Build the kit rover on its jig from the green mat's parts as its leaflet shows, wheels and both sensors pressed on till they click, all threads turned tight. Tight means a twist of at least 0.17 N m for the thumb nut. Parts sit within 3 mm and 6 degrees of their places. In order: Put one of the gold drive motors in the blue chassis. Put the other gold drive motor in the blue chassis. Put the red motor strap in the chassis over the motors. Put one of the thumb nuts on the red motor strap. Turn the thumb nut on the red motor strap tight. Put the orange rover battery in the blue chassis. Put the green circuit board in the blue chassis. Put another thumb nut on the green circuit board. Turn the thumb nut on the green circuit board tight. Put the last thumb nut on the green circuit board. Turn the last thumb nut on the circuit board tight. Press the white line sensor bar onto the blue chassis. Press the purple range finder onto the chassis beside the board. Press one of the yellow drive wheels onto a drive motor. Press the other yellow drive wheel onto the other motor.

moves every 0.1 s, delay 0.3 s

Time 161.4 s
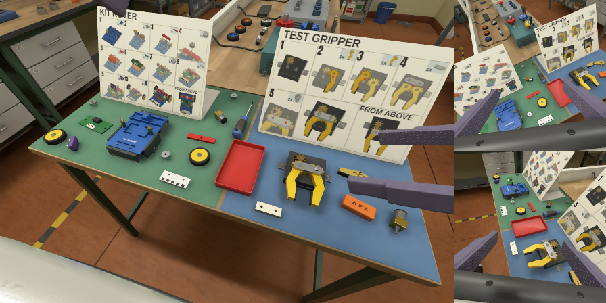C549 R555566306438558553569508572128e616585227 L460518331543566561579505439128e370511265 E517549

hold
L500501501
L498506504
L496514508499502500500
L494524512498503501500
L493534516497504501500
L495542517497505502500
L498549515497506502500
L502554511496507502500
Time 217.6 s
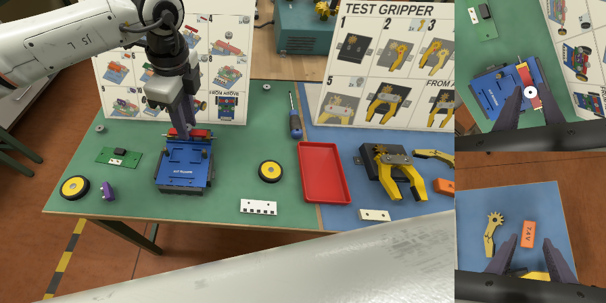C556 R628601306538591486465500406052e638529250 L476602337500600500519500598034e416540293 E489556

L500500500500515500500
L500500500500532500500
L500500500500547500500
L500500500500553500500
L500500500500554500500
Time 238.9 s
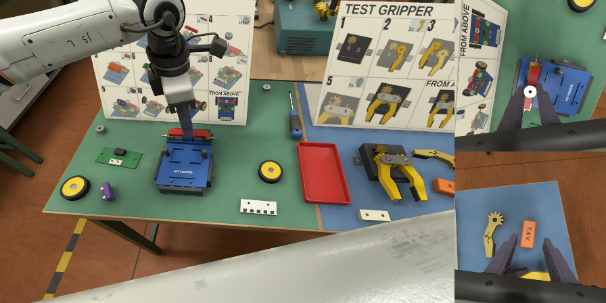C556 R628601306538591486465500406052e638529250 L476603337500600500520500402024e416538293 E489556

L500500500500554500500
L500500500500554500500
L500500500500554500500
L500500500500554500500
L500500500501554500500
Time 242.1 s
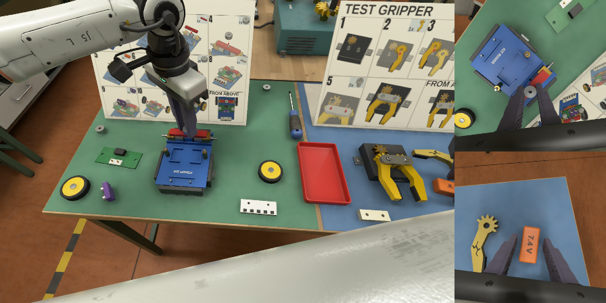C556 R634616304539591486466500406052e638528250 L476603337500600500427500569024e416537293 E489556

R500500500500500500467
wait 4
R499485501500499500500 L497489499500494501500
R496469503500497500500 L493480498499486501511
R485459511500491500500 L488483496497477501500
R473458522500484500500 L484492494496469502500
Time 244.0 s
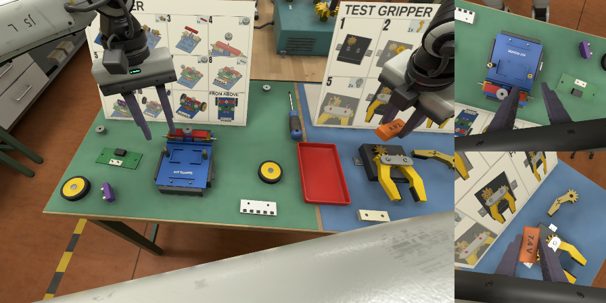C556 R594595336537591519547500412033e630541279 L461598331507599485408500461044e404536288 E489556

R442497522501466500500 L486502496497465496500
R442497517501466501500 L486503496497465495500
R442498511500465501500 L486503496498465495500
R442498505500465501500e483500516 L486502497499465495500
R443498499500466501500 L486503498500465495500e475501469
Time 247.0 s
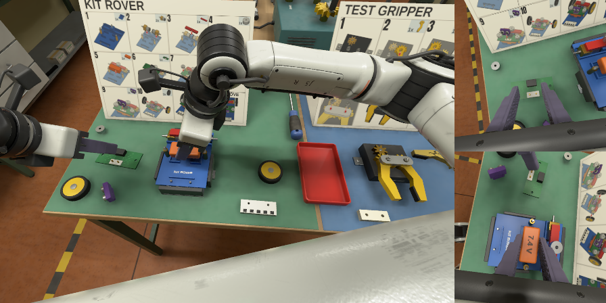C556 R475604325465593514508488599033e572555318 L428603326510587549598500481044e368543240 E489556

R498501498
R497500497
R497500498499500501500
R499501500495500504500
R499503501490500506500
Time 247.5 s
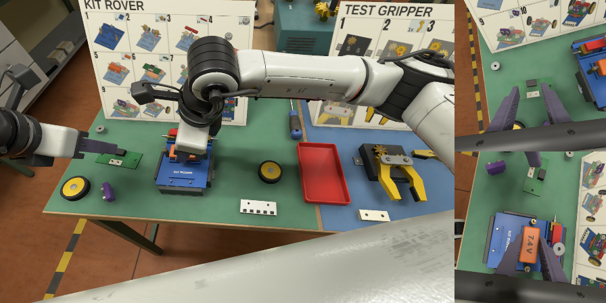C556 R474606324467593518508484598033e570555319 L428603326510587549598500481044e368543240 E489556

R500504501490500506500
R501506502492501505500
R501507502496501503500
R501508501
R501508501
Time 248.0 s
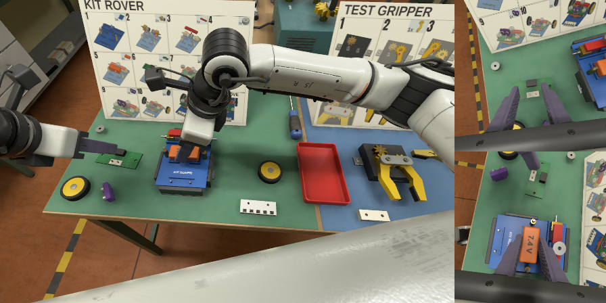C556 R474606324460592505508498600033e573558317 L428603326510587549598500481044e367543240 E489556

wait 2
R501501501
R501494501
R501490501
R500488500
hold
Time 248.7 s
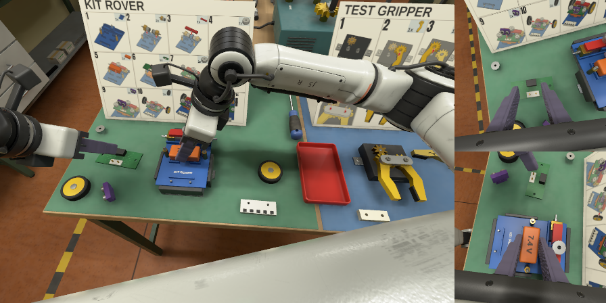C556 R474606325459591503509501600033e575559317 L428604326510587549598500481044e368543240 E489556

R500498500
hold
hold
hold
R499501500504499502500
R498502500509498504500
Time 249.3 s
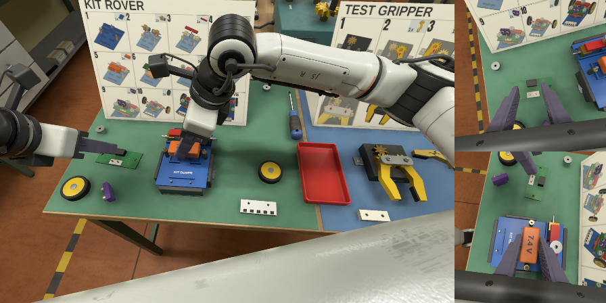C556 R474602325459591504509500600033e575557317 L428603326510587549598500481044e368543240 E489556

R499503500511499504500
R500504500510500504500
R499505499e506502498
R500505499
R502503499500500500500
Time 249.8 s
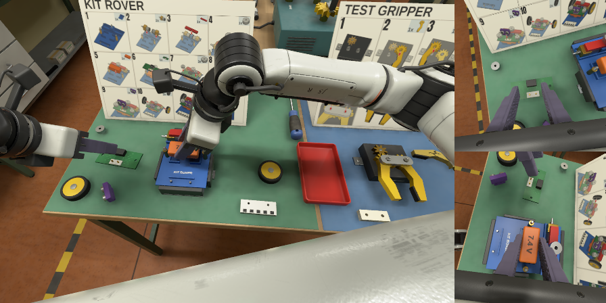C556 R474604325454588515508487599033e578558316 L428603326510587549598500481044e368543240 E489556

R503501498
R503500497
hold
R501502499495500497500
R500504500489500495500
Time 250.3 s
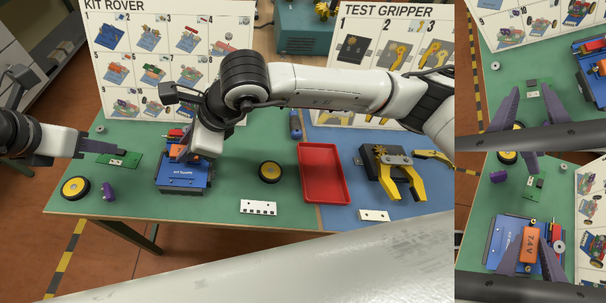C556 R474605324453586517508485599033e580559315 L428603326510587549598500481044e368543240 E489556

R500505501488500495500
R499505501491500496500
R499504501
R499503501499500500500
hold
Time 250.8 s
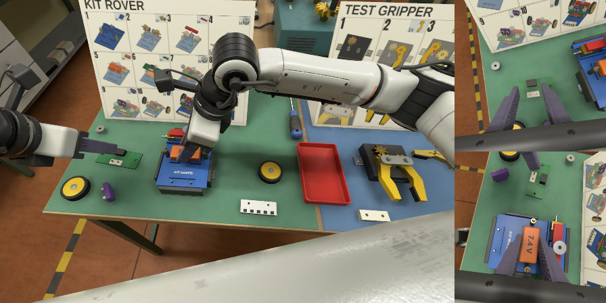C556 R474607324458591505507498600033e577558316 L428603326510587549598500481044e368543240 E489556

hold
hold
L501510505e502500506
L503520510
L504524514
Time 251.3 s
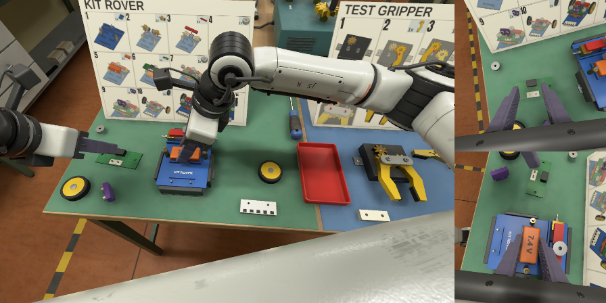C556 R474608325459591503507500600033e576559317 L428603326510587549598500481044e368543240 E489556

L504525514
L502521511
L501515508
L501508504
hold
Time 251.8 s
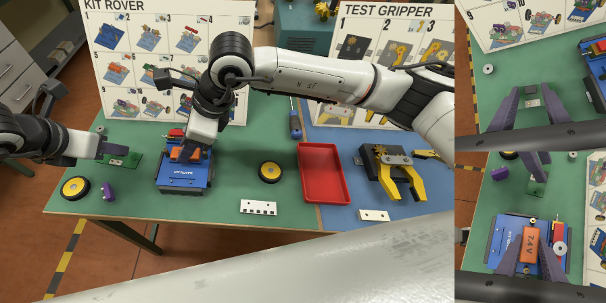C556 R474608325459591503507500600033e576558317 L430615332510587549598500481044e370546246 E489556

hold
R500500500500500500510 L500499500500500500460
R500500500500500500507 L500499501500500500460
L500500501500500500460
L500500500
L500500500500500500460
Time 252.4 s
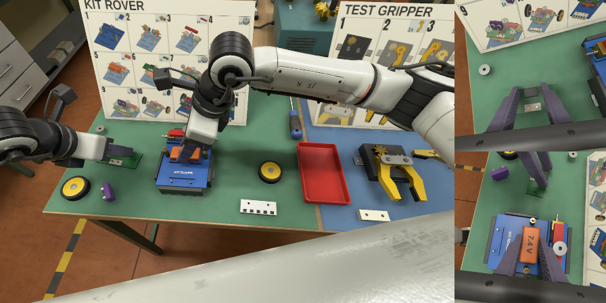C556 R474608325459591503507500600033e576558317 L430618333510587549598500481044e371548248 E489556

L500500500500500500475
hold
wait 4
R502485500500502500500 L501484500
R509471499500504500503 L505468499
R529470498501511502500 L518458498500498501500
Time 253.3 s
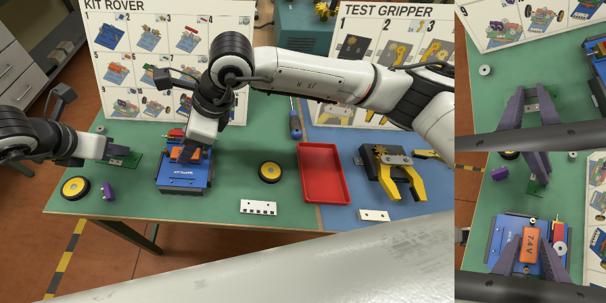C556 R474608325459591503507500600040e576558317 L430618333510587549598500481025e371548248 E489556

R548479496501519503500 L533456497500497501500e510485527
R560491497500524503500 L548464496500496500500e518486539
R563500501500526503500 L556475495500495500500
R560506515501528503500 L559482495500495500500
R555507532502529503500 L559485495500496500500
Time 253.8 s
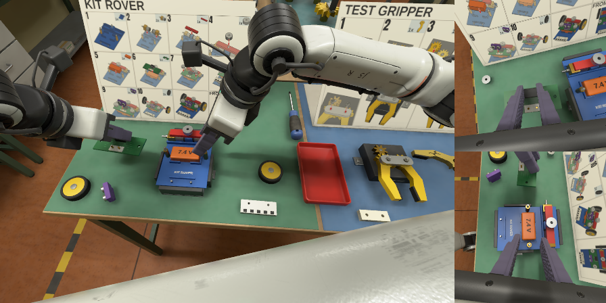C556 R489596324458590513529499596043e587554315 L440599332508587549599500484025e373543254 E489556

R546508546502528503500 L553495495500496500500
R538508555502526502500 L544504496500497500500
R530508561503524501500e502499498 L526513498
R525507563503523501500 L509517499
R520506564503521501500 L501511500500500499500
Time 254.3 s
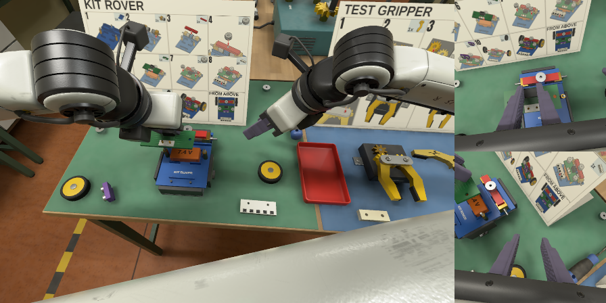C556 R519599339465586537573501568043e614553298 L471592329503587550600501492025e393540280 E489556

R517507563503520501500 L499504500
R514507559504518501500
R511506552503515500500
R508503538502511500500
R505502525502507500500
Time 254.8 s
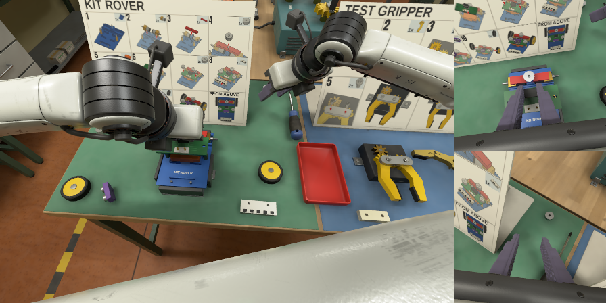C556 R531603374481584552594501533043e610555301 L476597329503587550600500493025e399543284 E489556

R501501512
hold
R499499500
hold
hold
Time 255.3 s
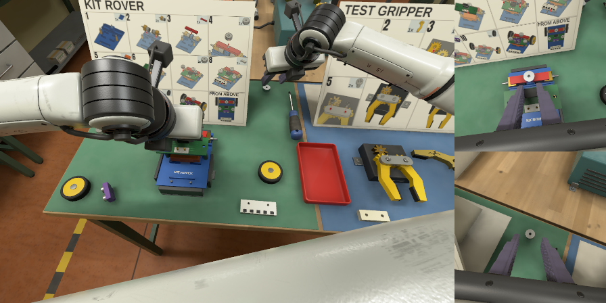C556 R535605389489582556598500519043e602557306 L476597329503587550600500493025e399543284 E489556

L501504500
L501509500e500502500
L500509500e501501500
L500506500
hold
hold
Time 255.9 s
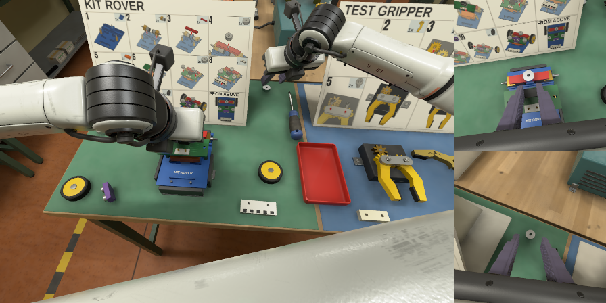C556 R534605389489582556598500519043e602557306 L476599329503587550600500493025e400544284 E489556

hold
L500503500
L500507500
hold
hold
